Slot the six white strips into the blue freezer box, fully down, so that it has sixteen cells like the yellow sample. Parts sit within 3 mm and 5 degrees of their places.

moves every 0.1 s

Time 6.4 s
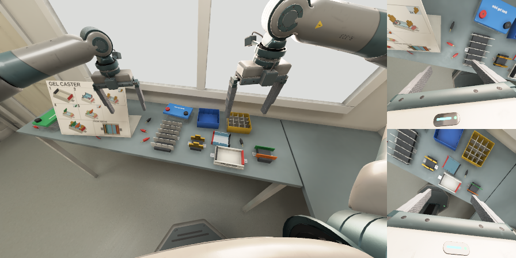C548 R546576341500600500599500516128e627523322 L425595367500600500599500516128e368539304

R500499499500500500460 L500499499500500500460
R496501499500503500460 L499497497500498500460
R489505500500507500460 L498494495500494500460
R480510501500512500460 L496490491500488500460
R471514502500517500460 L494486488500483500460
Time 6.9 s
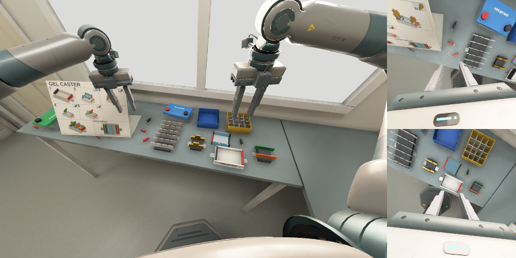C548 R542579341500600500600500507033e625523324 L424593365500600500597500524035e367538304

R465518503500521500470 L493483485500479500470
R461519503500524500500 L493481484500477500500
R460520503501525500500e466497523 L493480483500476500500
R460520503501525500500 L493479483500475500500
R460521503501525500500 L493479483500475500500
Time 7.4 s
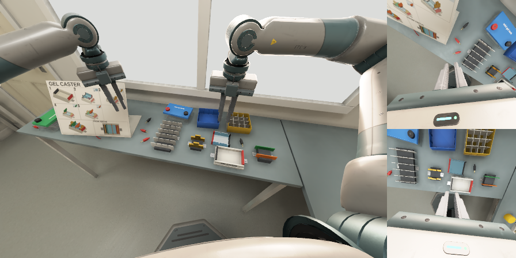C548 R526587343501600500597499474018e612522333 L421586359500600500584500554018e364535299

R460521503500525501500 L493479483500475500500
R460521504500525501500 L493480483500476500500
R461520504500525501500 L493480483500476500500
R460520503500526501500e461503517 L493480483500476500500e493487489
R460520503501525500500 L493480483500476500500e493487488
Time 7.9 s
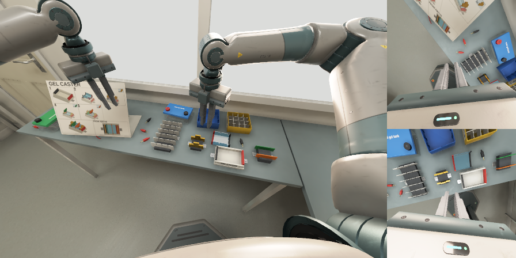C548 R510596344500600499581499442018e596524341 L418578353500600500561500579018e360530294

R460520503501525500500 L493480483500476500500e494487489
R461521503501525500500 L493480483500475500500
R461521504501525501500 L494480484500476500500
R461521504500525501500 L495481485500477500500
R460520504500525501500 L495483487500480500500
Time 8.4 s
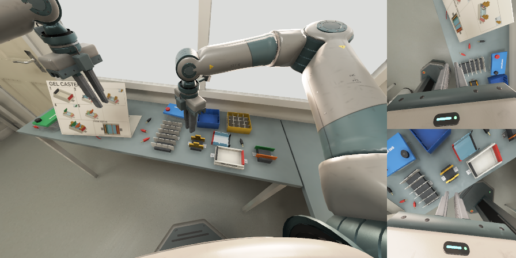C548 R494604346501600500556499417018e580525347 L416571347500600501531499595018e358525289

R461520504501525501500 L496486489500485500500e497488491
R461521503501525501500 L498491492499490500500e499488493
R461521503501525501500 Le501491497
R461520504500525500500 L501497497
R461521504500525500500
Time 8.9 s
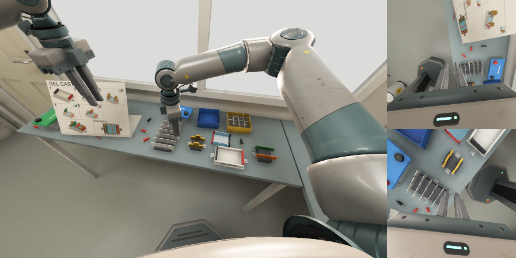C548 R478613348501600499523499403018e563529350 L415568345500600500520500598018e357521286

R461521504500525500500
R461521503501525501500e460513501
R462524503501525501500e458513499
R463528503501524501500e461518499
R471530503501519501500e467521499
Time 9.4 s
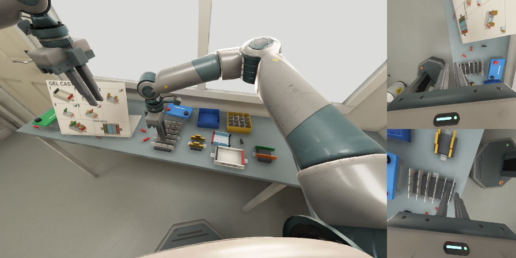C548 R462623350501600499489500401018e546535350 L415568344500600500520500598018e357521286

R480529502501513501500e476520499
R491523500e487517500
R497513500e494509500
Re497504500
hold
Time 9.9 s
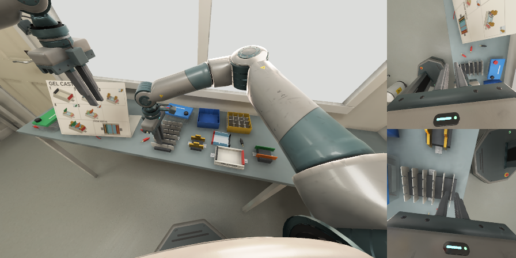C548 R458631350500600500480500402018e540540350 L415567344500600500520500598018e357521286

hold
hold
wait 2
R502498498 L502498498
R503498498 L503498498
hold
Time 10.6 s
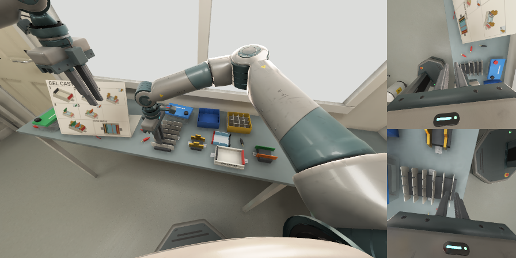C548 R458630350500600500480500402018e540539350 L415567344500600500520500598018e357521286

hold
hold
hold
R500505500
R500512500
R500520500
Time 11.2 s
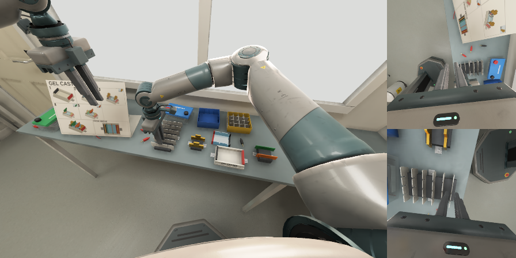C548 R458632350500600500480500402018e540540350 L415567344500600500520500598018e357521286

R500523499 L501499499
R500521499
R501518499
R501511499
hold
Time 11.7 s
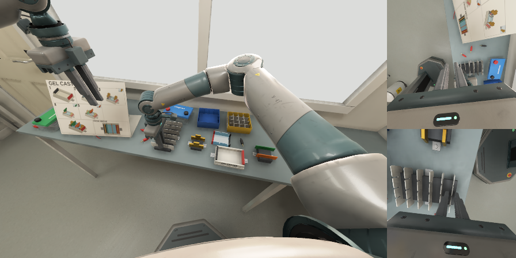C548 R458640350500600500481500402018e539545350 L415567344500600500520500598018e357521286

R501501499
hold
R501499499500500500482
hold
hold
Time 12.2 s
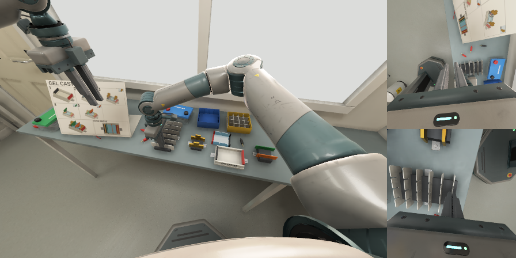C548 R458640350500600500480500402001e539546350 L415567344500600500520500598018e357521286

hold
R501497499
R501487500
R501473500
R503455501
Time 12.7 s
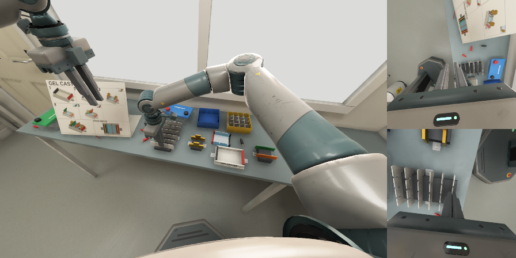C548 R458638350500600500480500402001e539544350 L415567344500600500520500598018e357521286

R506443503
R518443511
R532450521500499500500
R547467531
R555481537499498500500
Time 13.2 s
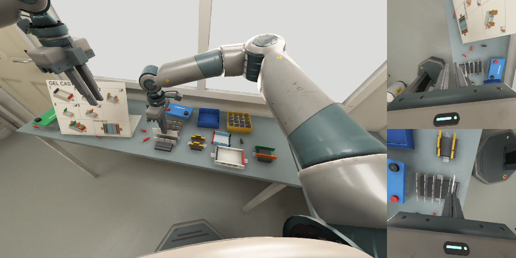C548 R466617356500600501481500402001e550532350 L415567344500600500520500598018e357521287

R560493540
R560498542500498500500
R561501542500498500500e547504498
R561501542
R561501542500498499500
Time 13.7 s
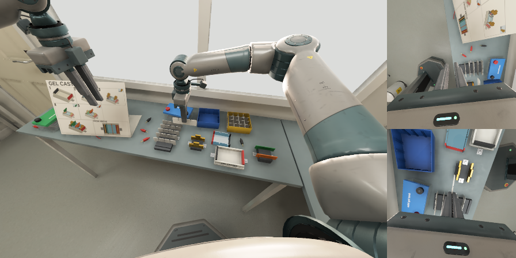C548 R490616373499600500484500401001e571533350 L415567344500600500520500598018e357521286

R561501542501498499500
R561502541501497499500
R561503541
R557509539500498500500
R551516535
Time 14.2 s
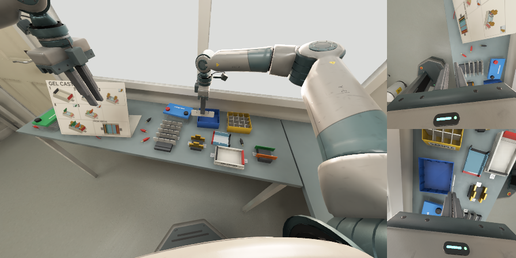C548 R514618391500600500487500401001e586536347 L415567344500600500520500598018e357521286

R536523524500499500500
R520525512
R508518504
R502510500
hold
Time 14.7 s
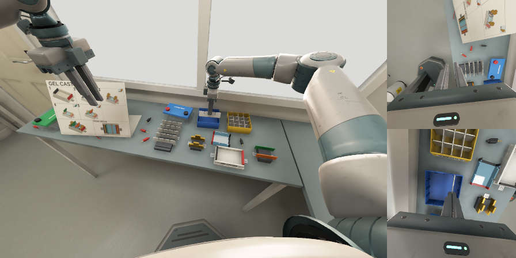C548 R523626397500600500488500401001e590542346 L415567344500600500520500598018e357521286

hold
R500499499
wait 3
R499498499
hold
hold
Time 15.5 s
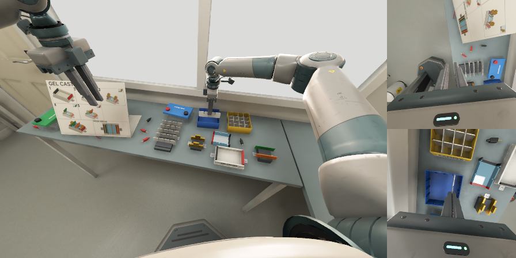C548 R522626397500600500488500401001e590542347 L415567344500600500520500598018e357521286

hold
hold
R500507499e495503502
R499514500e494505502
R499520500e493511503
R500522500501500500500e494513503
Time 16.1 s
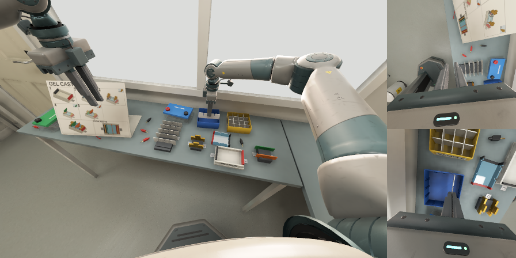C548 R522630397500600500488500401001e589543347 L415567344500600500520500598018e357521286

R500523499
R500523498
R499519493
R498516488
R498513485
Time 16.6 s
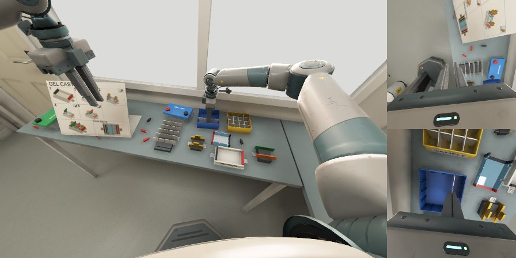C548 R521639396500600500488500401001e588548347 L415568344500600500520500598018e357521286

R498511486
R499507490
hold
hold
hold
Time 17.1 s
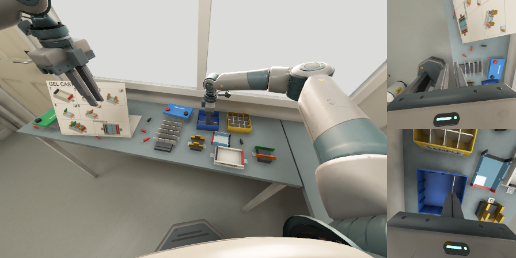C548 R521641393500600501488501401001e589549347 L415568344500600500520500598018e357521286

R501501498500499500517
hold
hold
hold
R500493499
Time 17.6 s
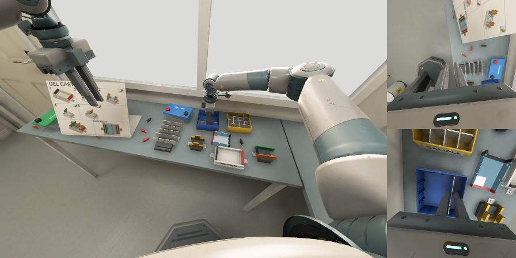C548 R521642392500600501489501401018e589549347 L415568344500600500520500598018e357521286

R500482499
R498466499
R496450497
R485446491500501500500
R469454482499502500500
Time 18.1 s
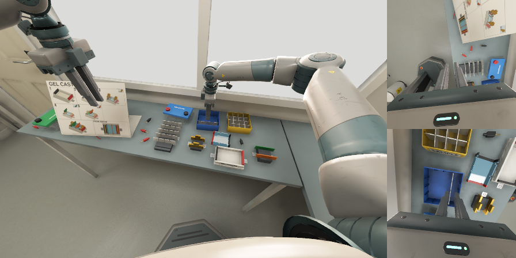C548 R518627391500600501488501401018e590542347 L415568344500600500520500598018e357521286

R453470473499502500500e470481506
R444484468499502500500
R439494465500502500500
R438499465500502500500
R438501464500502500500
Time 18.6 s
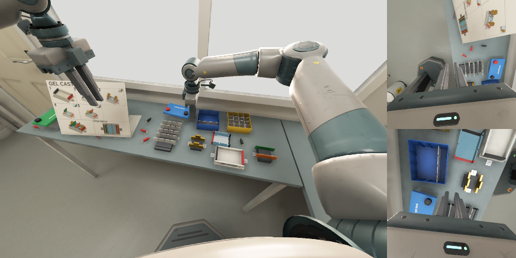C548 R495621378500600500485501401018e576537349 L415567344500600500520500598018e357521286

R438503464500503500500
R438503464
R438504465500503501500e444502502
R440506466
R443511467500502501500
